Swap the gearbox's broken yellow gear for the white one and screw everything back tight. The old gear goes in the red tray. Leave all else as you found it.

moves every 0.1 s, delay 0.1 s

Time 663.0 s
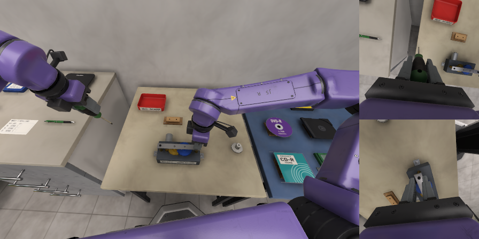C552 R518618311500600500481500402020e598543299 L427584325502595531600500495035e376540241 E492552

hold
R500506500500503500495
R501512500500506500500
R501515500500506500500
R501514500500505500500
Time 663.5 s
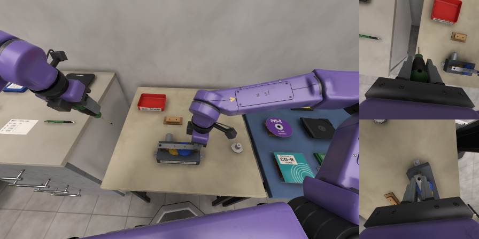C552 R518621311500600500476500403015e598544300 L427584325502595531600500495035e376540241 E492552

R500511500
R500509500
R500506500
hold
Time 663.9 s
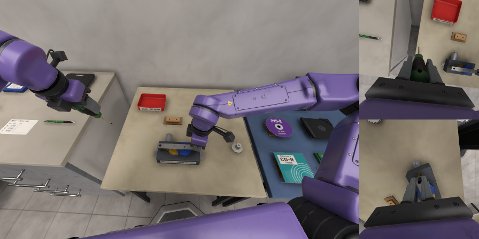C552 R518624311500600500474500403015e598545301 L427584325502595531600500495035e376540241 E492552

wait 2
R500501500
R500499500
hold
R501499500500496500493
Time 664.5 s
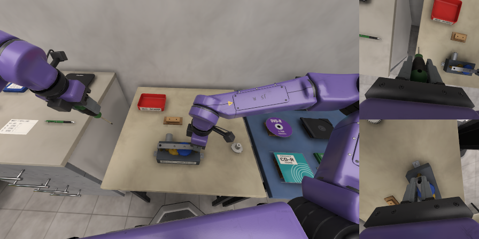C552 R518624311500600500474500403014e598545301 L427584325502595531600500495035e376540241 E492552

R501499500500477500500
R501499500500455500500
R501499500500438500500
R500499500500430500497
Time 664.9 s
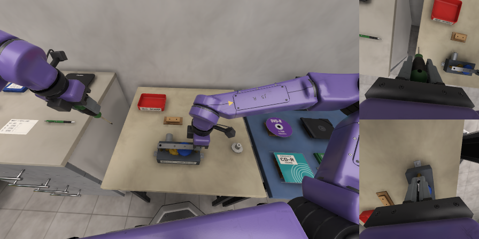C552 R518624311500600500502500400008e598545301 L427584325502595531600500495035e376540241 E492552

R500499500500427500506
R500499500500426500500
R501499500500426500500
R501499500500426500500
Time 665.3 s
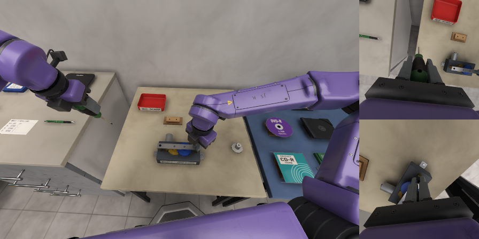C552 R518624311500600500574500433008e597543300 L427584325502595531600500495035e376540241 E492552

R501499500500426500500
R501499500500426500500
R501499499500427500500
R501499499500427500500
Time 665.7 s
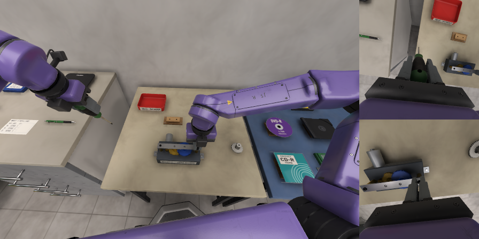C552 R518624311500600500600500510008e597542300 L427584325502595531600500495035e376540241 E492552

R501498499500427500500
R502498500500426500500
R502498500500426500500
R502499500500426500500
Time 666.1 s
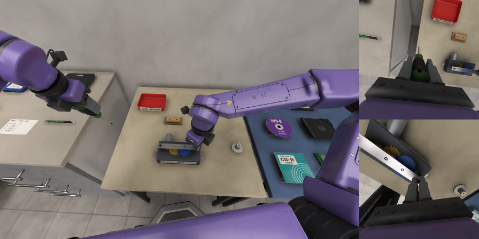C552 R518623311500600500552500585008e597541300 L427584325502595531600499495035e376540241 E492552

R502499500500426500500
R502499500500426500500
R502499500500426500500
R501499500500427500500
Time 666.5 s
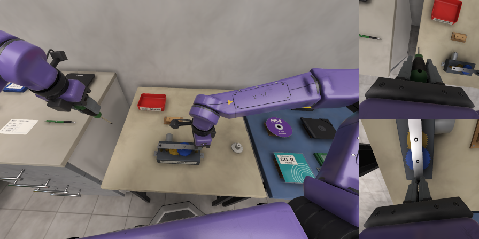C552 R518623311500600500482500598008e597541299 L427584325502595531600500495035e376540241 E492552

R501499500500427500500
R501499500500426500500
R501499500501426500500
R501499500501426500500
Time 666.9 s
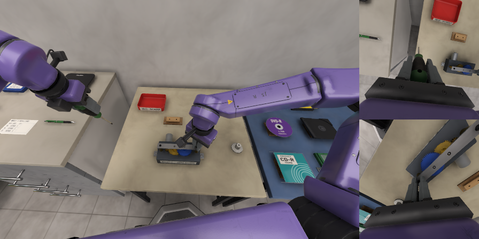C552 R518623311499600500416500554008e596540299 L427584325502595531600500495035e376540241 E492552

R501499500501426500500
R501499500500426499500
R501499500500426499500
R501499500500430499500
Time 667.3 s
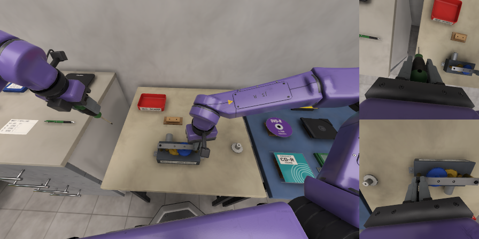C552 R518623311499600500403499474008e596540299 L427584325502595531600500495035e376540241 E492552

R501499500500450500500
R501499500500472500500
hold
hold
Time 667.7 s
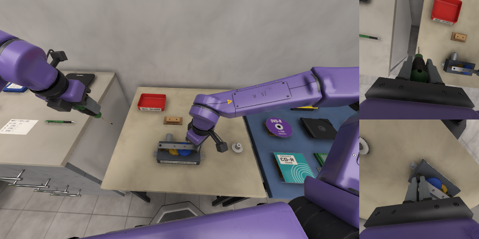C552 R518623311500600500431499427008e596539299 L427584325502595531600500495035e376540241 E492552

hold
hold
R502499500500523500510
R501499500500546499508
